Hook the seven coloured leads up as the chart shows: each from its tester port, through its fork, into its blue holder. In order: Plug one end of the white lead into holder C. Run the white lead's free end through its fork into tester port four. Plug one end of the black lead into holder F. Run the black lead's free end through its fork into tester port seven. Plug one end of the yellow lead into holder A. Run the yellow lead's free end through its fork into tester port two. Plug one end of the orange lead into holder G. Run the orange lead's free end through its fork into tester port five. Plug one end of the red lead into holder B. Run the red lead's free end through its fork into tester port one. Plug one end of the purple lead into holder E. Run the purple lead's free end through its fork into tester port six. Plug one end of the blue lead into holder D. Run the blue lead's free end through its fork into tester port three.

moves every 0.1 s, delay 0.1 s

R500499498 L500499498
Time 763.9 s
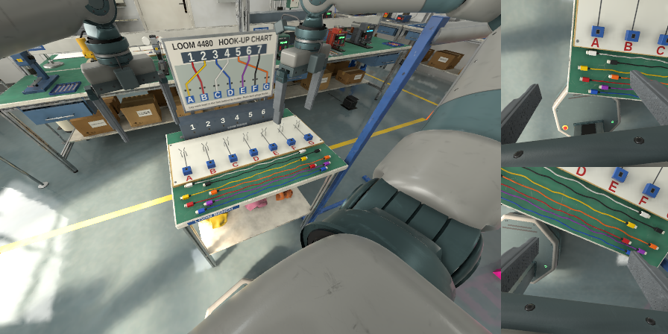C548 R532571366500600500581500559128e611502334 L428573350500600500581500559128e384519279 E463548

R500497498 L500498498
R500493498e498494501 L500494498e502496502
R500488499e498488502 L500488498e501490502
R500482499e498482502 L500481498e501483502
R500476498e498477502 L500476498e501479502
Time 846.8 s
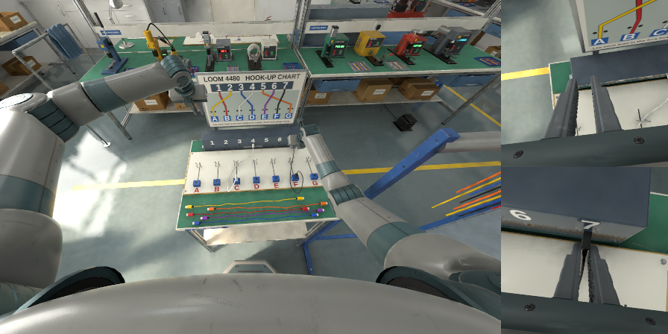C554 R563690422498587549600500506011e577629304 L440622415497588547600500506019e379562326 E500554

R501498497
hold
hold
R500498497
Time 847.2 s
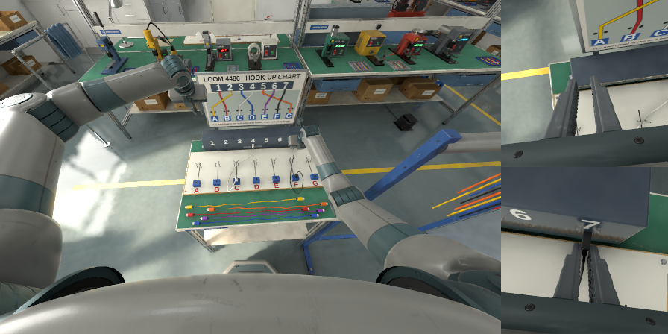C555 R563690420498587550600500505011e578630302 L440622415497588547600500506019e379562325 E500554

hold
hold
hold
R500498498
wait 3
R501498498500500500510
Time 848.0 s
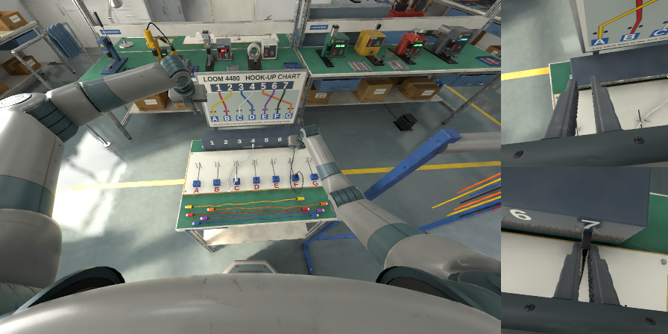C555 R563690421498587550600500505011e578630302 L440622414497588547600500506019e379561325 E500554

R501498498500500500508
hold
hold
R500495498
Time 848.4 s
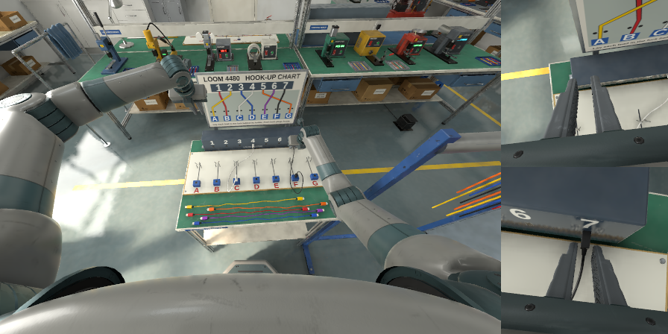C555 R563690421498587550600500505021e578630302 L440622415497588547600500506019e379562325 E500554

R500485494 L500499498
R499472488
R495461481500498501500
R486456475501495501500
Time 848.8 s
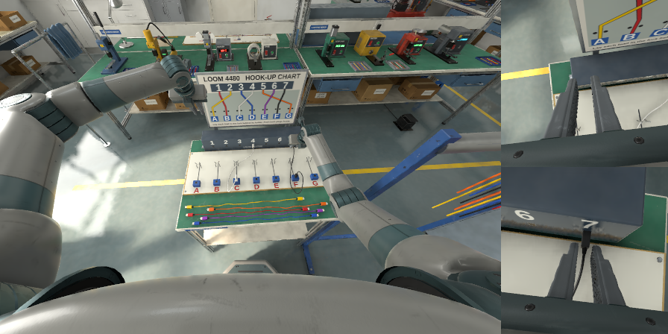C555 R563684418498587550600500505019e580631300 L440622414497588547600500506019e379562325 E500554

R471460468501491501500 L501499498
R456467462501488502500
R448472458501486502500
R445476457501485502500
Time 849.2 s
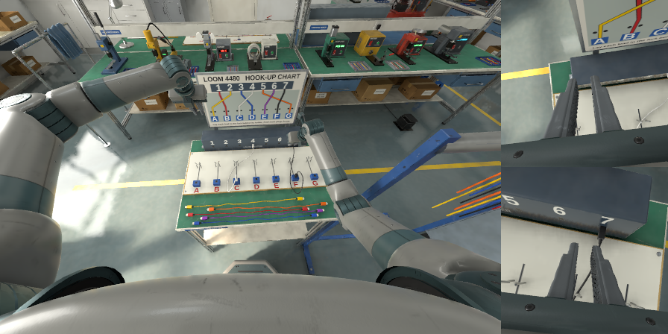C555 R552671408491586551599501516019e582636294 L440622414497588547600500506019e379562325 E500554

R443478456501484503500
R442481457502483503500
R440485457502482503500
R438489458502480503500
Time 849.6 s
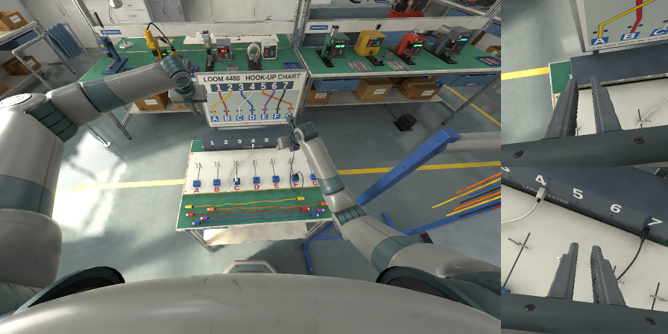C555 R533664394480584550594503534019e580640288 L440622414497588547600500506019e379562325 E500554

R436494458502479503500
R436497458502478504500
R436499459502477504500
R436501459502476504500
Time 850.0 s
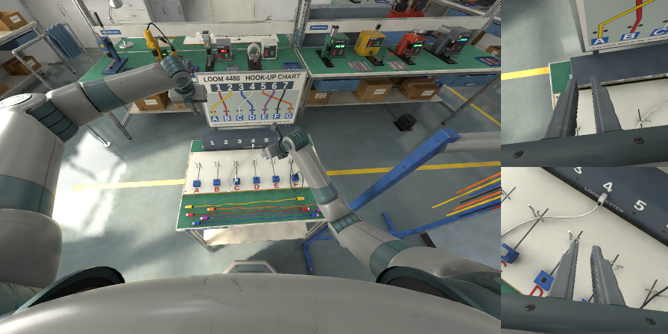C555 R511662380465582546583504556019e576643284 L440622414497588547600500506019e379562325 E500554

R435501460502476504500
R436502460502477504500
R436502460503477504500
R436502460503477504500
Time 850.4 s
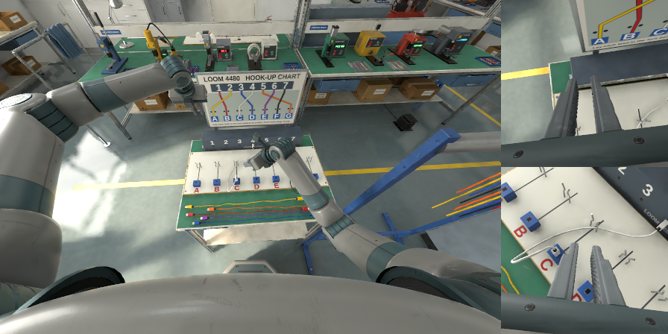C555 R488663367451579536564505577019e571645283 L440622415497588547600500506019e379562325 E500554

R437502460503476504500
R437502461503477504500e474500504
R437503461502477503500e471499505
R437505461502477503500
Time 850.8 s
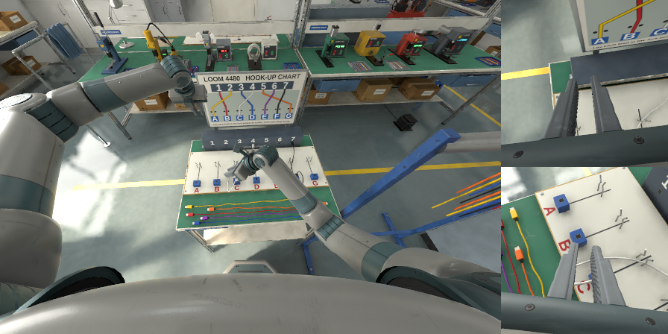C555 R466664354439576523540504591019e563645284 L440622415497588547600500506019e379562325 E500554

R440512462502478503500
R443520463502479504500
R447530465502481504500
R451537467502483503500
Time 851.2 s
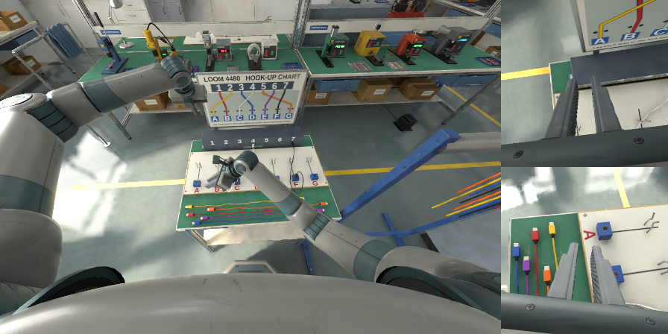C555 R445669342432573508515503599019e553645285 L440622415497588547600500506019e379562325 E500554

R456541470502485502500
R462539474502487502500
R472531481502491502500
R482521487501494501500
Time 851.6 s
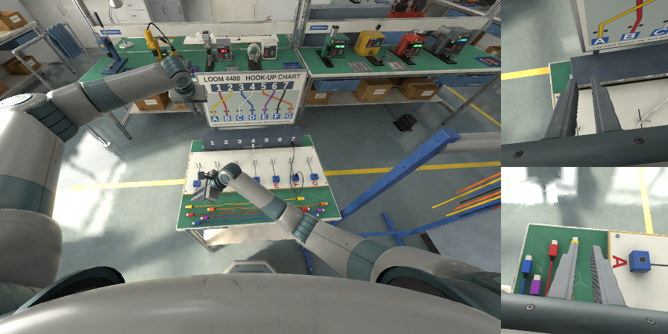C555 R429683332430571497497501600019e544644284 L440622415497588547600500506019e379562325 E500554

R492511493
hold
hold
R501499498
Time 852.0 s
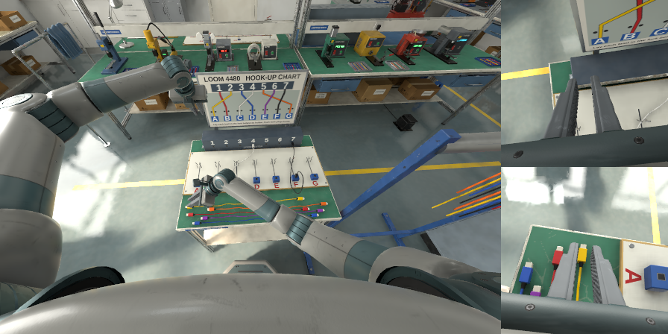C555 R426687330430571495493500600019e542644284 L440622415497588547600500506019e379562325 E500554

hold
hold
R499504499500500501500
R497511499
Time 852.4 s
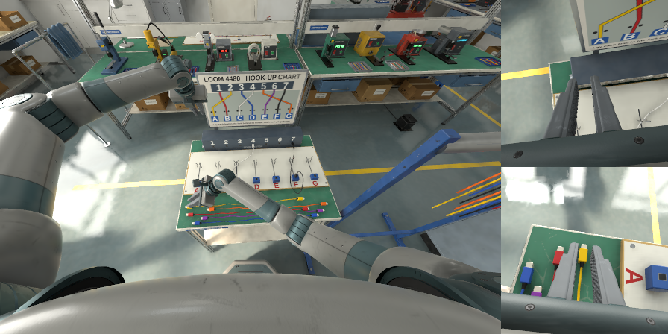C555 R425687330430571495493500600019e542644283 L440622415497588547600500506019e379562325 E500554

R495516498
R495518498
R496517498
R497515499
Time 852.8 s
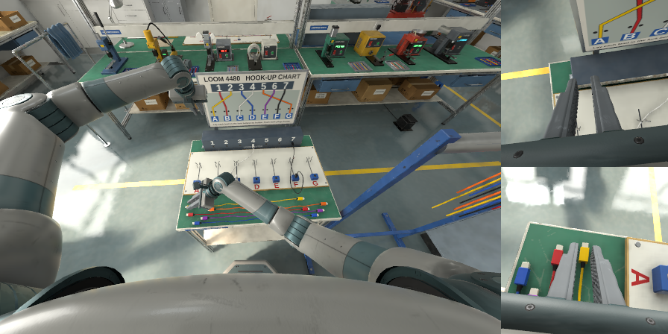C555 R424693329429570495493500600019e540645282 L440622415497588547600500506019e379562325 E500554

R498510499
hold
hold
hold
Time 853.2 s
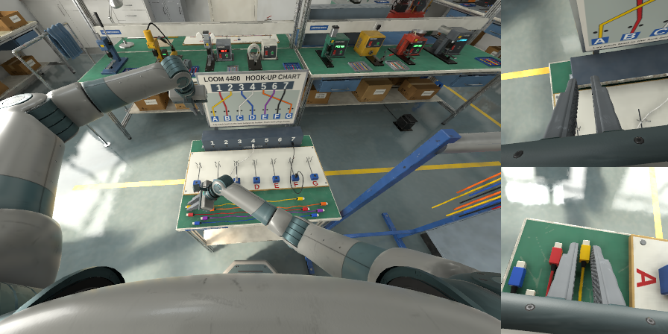C555 R423696329429570495493500600019e539645282 L440622415497588547600500506019e379562325 E500554

R501499499500500500481
hold
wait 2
R501498500
R501490500499502500500
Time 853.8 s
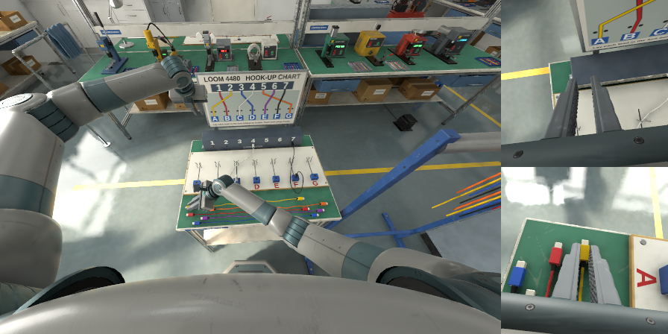C555 R423696329429570495493500600013e539645282 L440622415497588547600500506019e379562325 E500554

R501479500497504500500
R502471500491510499500
R502467500484516499500e493502494
R503470500479521499500e489502491
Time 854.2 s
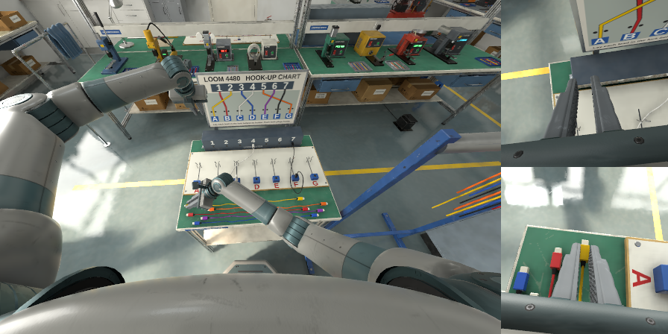C555 R423690330429571496501507600013e539645281 L440622415497588547600500506019e379562325 E500554

R503474501476524498500e494500498
R504478502475526498500e496499502
R504478503474526498500e497498504
R504479503474526499500e498497505
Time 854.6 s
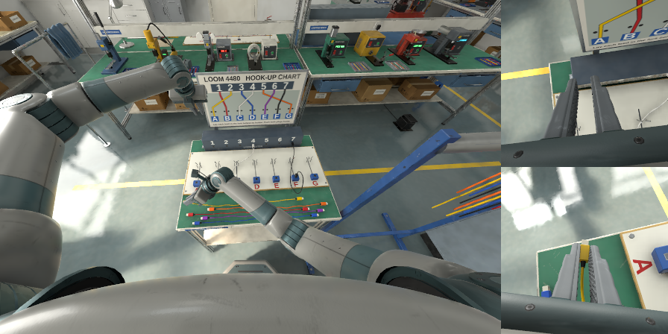C555 R424681331429571496529534590013e538645280 L440622415497588547600500506019e379562325 E500554

R503479502474526498500e499496507
R503479502474527498500e501496509
R504479502474526498500e497497505
R504480503474526498500e498496507
